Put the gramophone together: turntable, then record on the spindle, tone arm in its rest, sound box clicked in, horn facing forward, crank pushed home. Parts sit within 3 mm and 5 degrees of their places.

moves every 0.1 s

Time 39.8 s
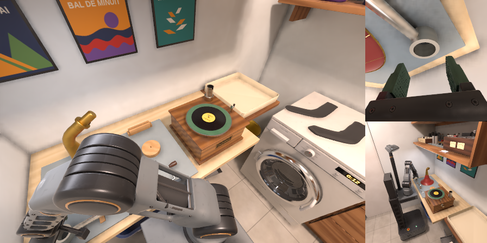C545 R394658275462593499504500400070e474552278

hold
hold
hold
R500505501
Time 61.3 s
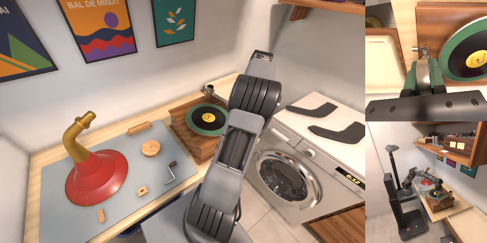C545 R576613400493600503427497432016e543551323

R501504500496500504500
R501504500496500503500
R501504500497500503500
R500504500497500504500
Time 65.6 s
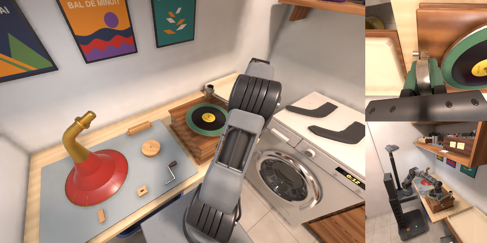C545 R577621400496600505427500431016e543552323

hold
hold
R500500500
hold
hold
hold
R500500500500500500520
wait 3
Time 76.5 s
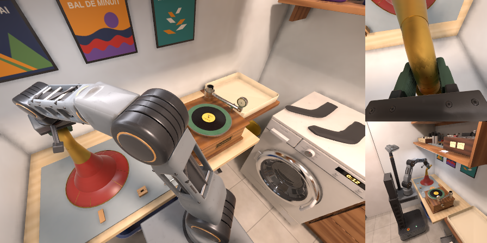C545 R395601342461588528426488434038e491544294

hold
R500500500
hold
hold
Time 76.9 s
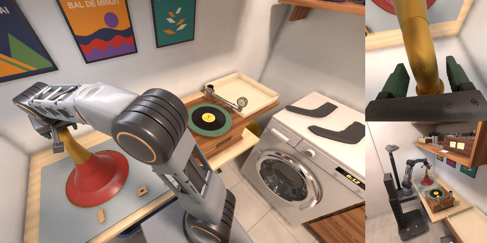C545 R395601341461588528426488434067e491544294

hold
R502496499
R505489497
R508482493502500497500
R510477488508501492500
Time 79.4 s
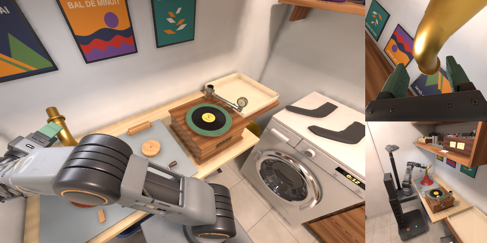C545 R394596336512512598434575499067e466560283

R502504507506506491500
R502503508507506491500
R502502508507506492500
R502501507505505494500
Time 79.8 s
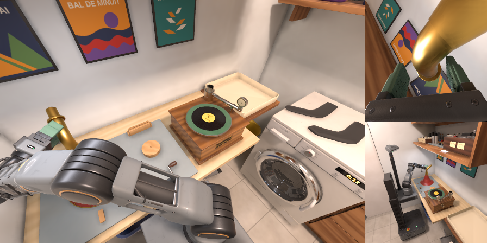C545 R395598339522500598445583512067e461565285

R502501506504504494500
R502500505504503495500
R502500505504503495500
R502499505503503496500
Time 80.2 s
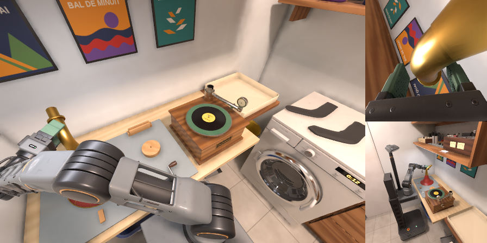C545 R396598342527492596453586520067e459568286

R502499506503503496500
R501499505503502496500
R501499504502502497500
hold
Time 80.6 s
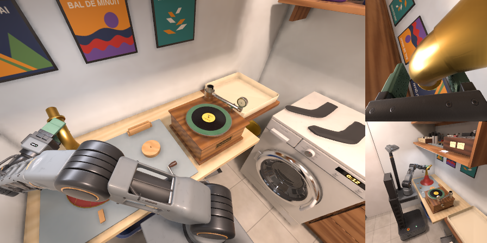C545 R396598344530486594459587526067e458570288

hold
hold
R500500500501500500460
R500500500501500500460
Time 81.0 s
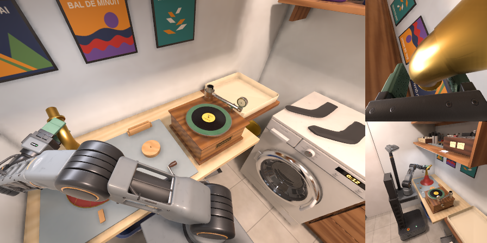C545 R396597344531485594460587527066e458570288

R500500500500500500460
R500500500500500500460
R500500500500500500460
R500500500500500500460
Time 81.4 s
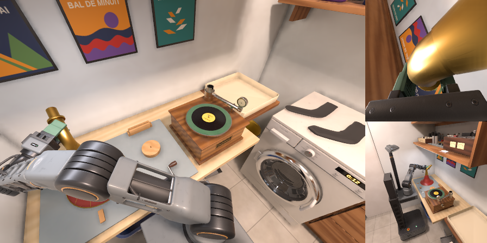C545 R396598344531485594459587527039e458570288

R501499500500500500490
R501500500499500500490
R500500500499500499490
hold
hold
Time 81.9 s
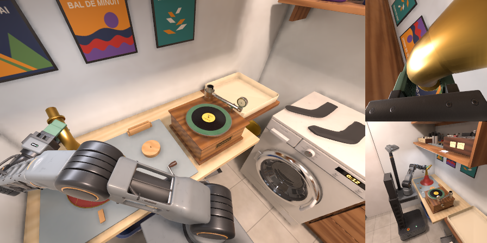C545 R396597344531484594459587528038e458571288

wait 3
R500491500
R502481501
R508472506496501498500
R517472514492502495500
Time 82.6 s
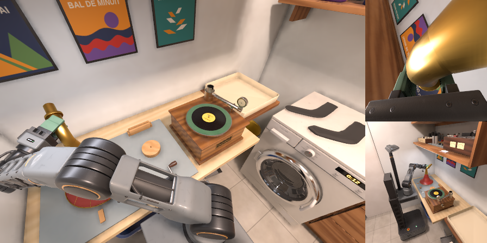C545 R397593345531486594460588527038e461567288

R532482527486502490500
R545493536481503486500
R552498541478504485500
R552499541477503486500
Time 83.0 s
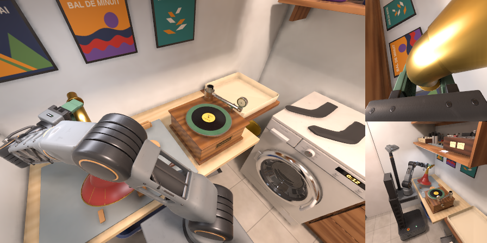C545 R411587357533502594477597507038e474554293

R552500540477502487500
R552500540477502487500
R552501540478501487500
R552502539479500487500
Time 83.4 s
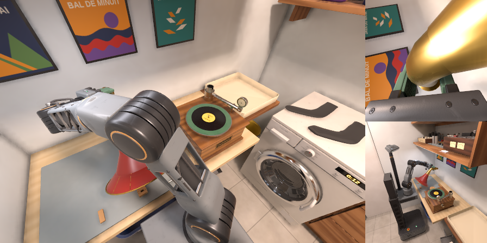C545 R434587374539525589496597474038e489545297

R554502537479499487500
R554503537479498487500
R554503536481498487500
R555503535482498487500
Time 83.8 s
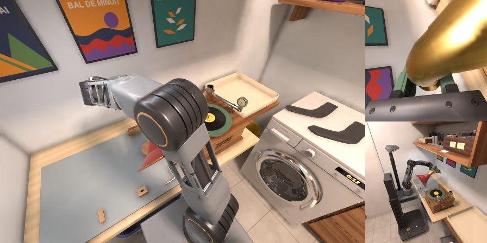C545 R459589392543544578517581444038e499542300

R556503534482498487500
R557502534483499488500
R558502534485500488500
R558502533485500487500
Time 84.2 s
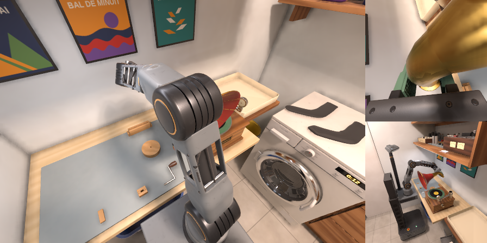C545 R480590404549554569530564429038e505542305

R558500531486501487500
R558500531487503487500
R559500531487504487500
R559501531486504487500
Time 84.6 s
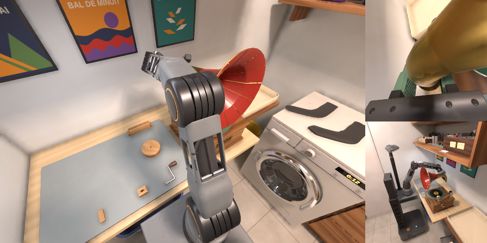C545 R505591418559557557538543418038e509545315

R559502531486504488500
R558504530487504489500
R556507529487502489500
R551509526487501490500
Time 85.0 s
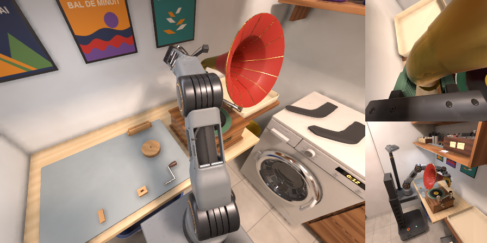C545 R532593432572556541540516410038e513553329

R538508520490500493500
R525507513493500495500
R512503506
hold
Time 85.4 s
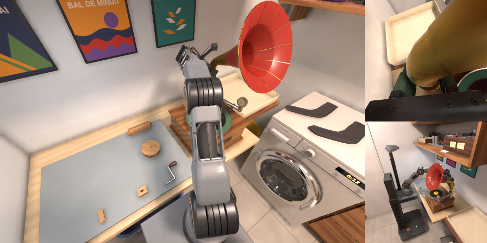C545 R544596438575556535540503409038e516560337

hold
R499499499499500499500
hold
R501500499498500499500
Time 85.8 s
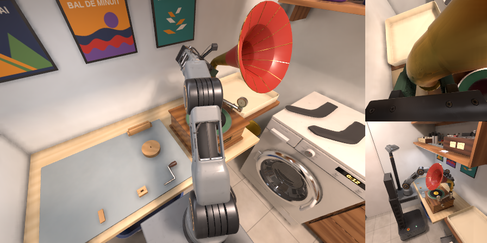C545 R544596438575555535540503409038e516560337

R501501499
R501502499
R501503500499500499500
R501503499
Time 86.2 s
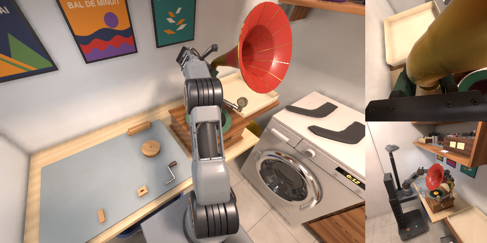C545 R545598438576555535540502409038e516560337

R500504499
R500504499
R500504500
R500504500
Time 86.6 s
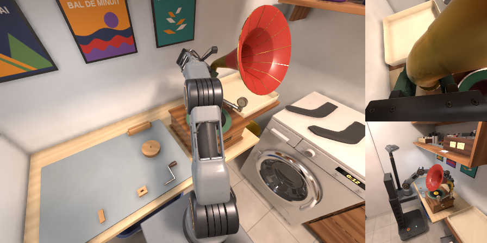C545 R545600438576555535540502409038e516560337

R500505499
R499505499
R499504500
R499504500
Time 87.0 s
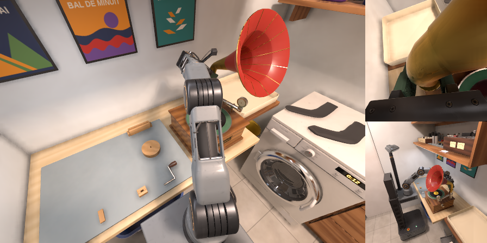C545 R545602438576555535540502409038e516561338

R500505499
R500505499
R500504500
R499504500
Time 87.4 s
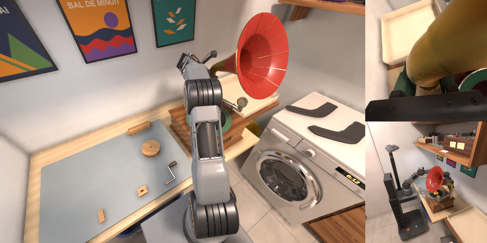C545 R545605438576556535540502409038e516561338

R499504499
R499505499
R500504500
R500504500
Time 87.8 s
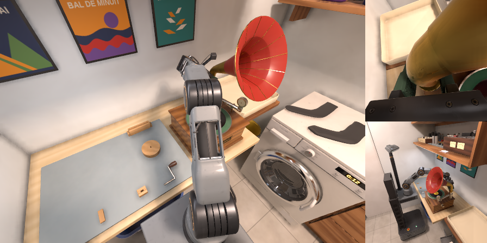C545 R545607438576556535540502409038e516562338

R500504500
R499505500
R499505500
R499505500
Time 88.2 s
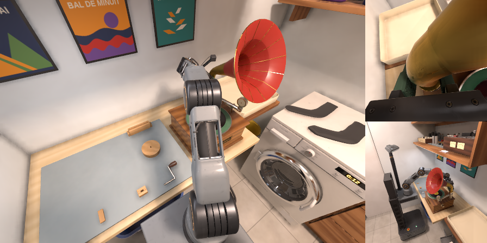C545 R545609438576555535540502409038e516562339

R499505500
R499505500
R499505500
hold
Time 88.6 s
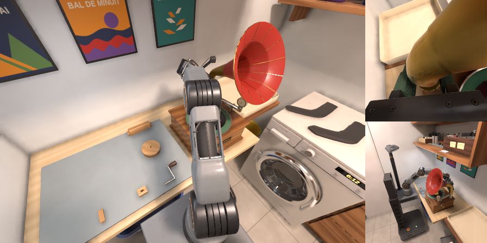C545 R545610439576555535540503409038e516562339

hold
R500500501499500499500
hold
hold
hold
R500499500
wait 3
R500500500500500500522
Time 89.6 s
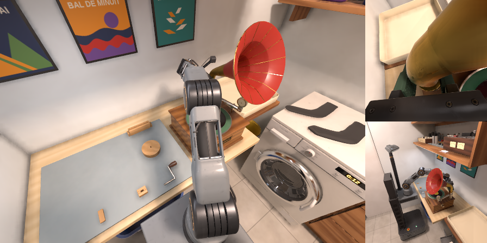C545 R545610438576555535540502408038e516562339

hold
hold
hold
hold
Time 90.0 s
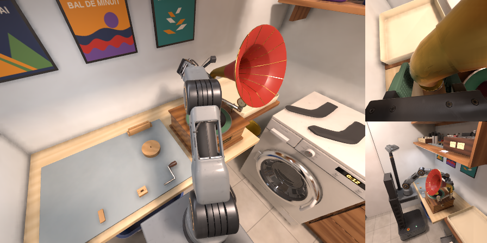C545 R545610438576555535540503409055e516562339

hold
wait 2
R498500500
R492497497499499500500
R483494492499499501474
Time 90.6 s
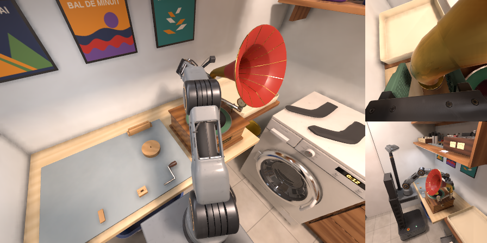C545 R543610438576555535541502409060e515562339

R473490484499499502500
R466491476497499504500
R466504464493498507500
R469519454490498509500
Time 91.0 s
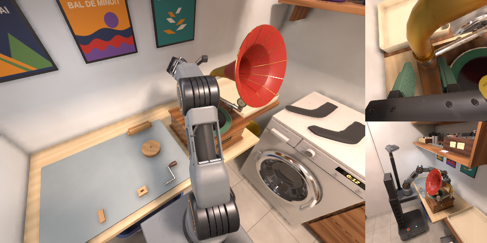C545 R531608428572561534543500410037e512555331

R473527448489498509500
R474528446489498508500
R473526446490498508500
R471524446490498509500
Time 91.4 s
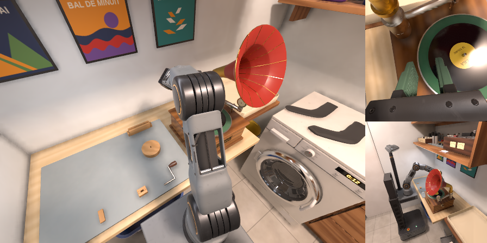C545 R519619406563573526546492412034e511547319

R469522446491498511500
R467522446492497512500
R467524447492497513500
R467527449492498514500
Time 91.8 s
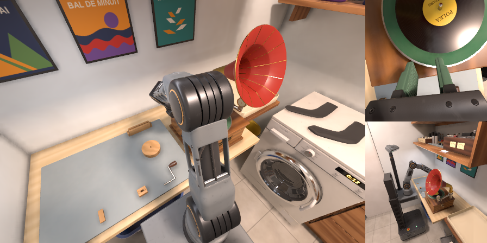C545 R506628383549585519552490415034e511541307

R470532451493499515500
R473538453494499514500
R478543455493500513500
R482546457493501513500
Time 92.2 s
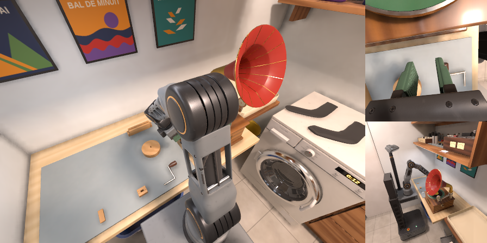C545 R494644363532594512555492417034e510540302

R486546461493502512500
R489542465493502510500
R491532474495502507500
R493521483497501505500
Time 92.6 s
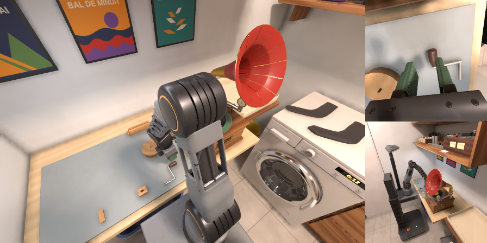C545 R490660348519598503553492416034e506542306

R497510492498501503500
hold
R500500500
hold
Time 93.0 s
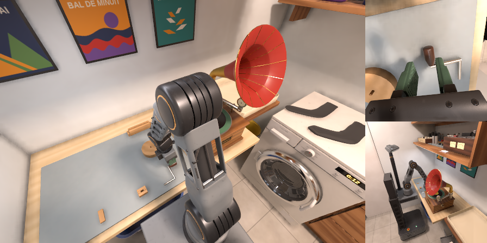C545 R489663346516599501553492415034e505542307

R500501500
R503507500
R505513499499500500500
R506518498
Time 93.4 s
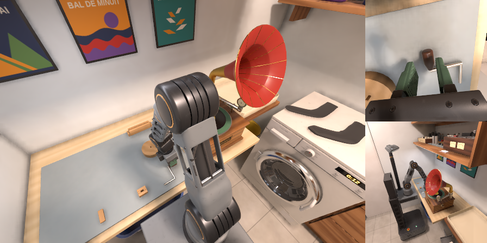C545 R490667346516599500553491415034e504543309

R507519498
R505517499
R503512500
R501507500
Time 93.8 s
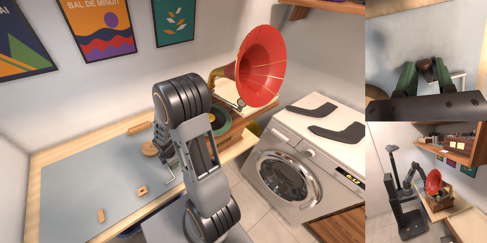C545 R492673345516599500553491415034e502546315

hold
R500500500
R500499500500500499466
hold
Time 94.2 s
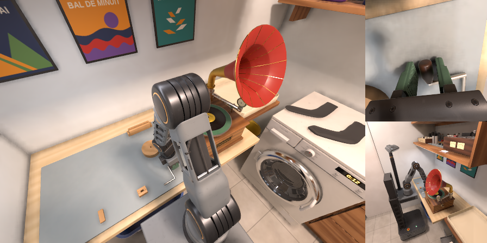C545 R492673345517599500553491415034e502547315

hold
hold
hold
hold
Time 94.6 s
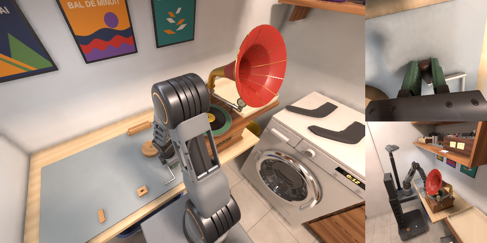C545 R492673345517599500553491415021e502547315

hold
hold
R499491500
R498479499
R503466497501504499500
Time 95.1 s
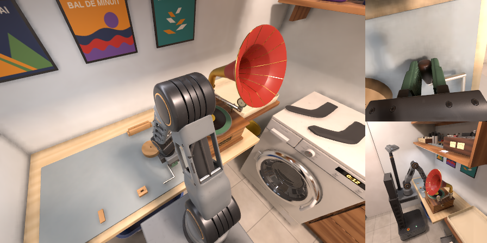C545 R492667345517598500552491415021e503545312

R512458497502508497500
R524451499503511495500
R533446501505511494500
R540446503506507493500
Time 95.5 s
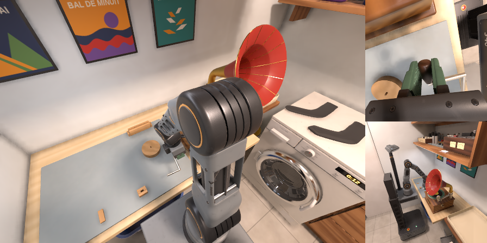C545 R502646345524597504539494408021e515537294

R544450506507503492500
R551459509507500492500
R558468511507500492500
R563480511508501493500
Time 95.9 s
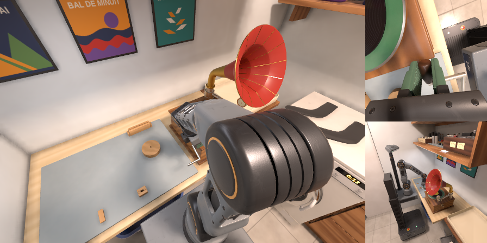C545 R524630349533594513538500407021e524536276

R566489512508502493500
R567496512509502493500
R567500513510501494500
R567503515512500495500
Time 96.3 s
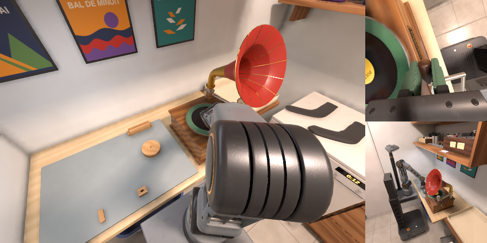C545 R552629354540588525536510407021e522536273

R566505518514499496500
R564506522516496497500
R560505525517493499500
R550504526516492500500
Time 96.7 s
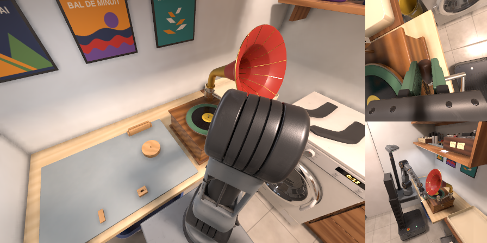C545 R575632362539581544541527413021e525536284

R542502526516492501500
R537501527516491502500
R538501534520487504500
R540502543525482506500
